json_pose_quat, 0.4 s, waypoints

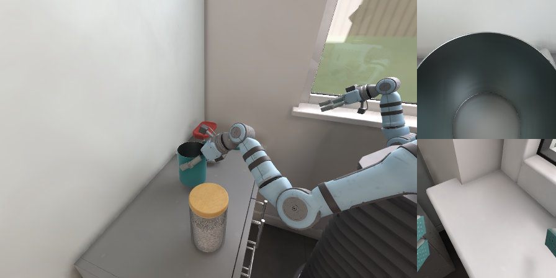R 546 -194 221, 80 17 -58, 21 -98 0, 120. L 518 538 127, 58 53 -62, 67 -74 0, 105. Camera -19 711 542, 78 -36 -51, -41 -91 1
{"right": {"position": [0.546, -0.194, 0.221], "rotation": [0.047, -0.885, -0.092, -0.454], "gripper": 0.120}, "left": {"position": [0.518, 0.538, 0.127], "rotation": [0.158, -0.840, -0.326, -0.405], "gripper": 0.105}}

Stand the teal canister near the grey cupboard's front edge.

{"right": {"position": [0.546, -0.195, 0.221], "rotation": [0.046, -0.885, -0.092, -0.455]}, "left": {"position": [0.441, 0.481, 0.126], "rotation": [0.156, -0.841, -0.327, -0.402], "gripper": 0.093}}
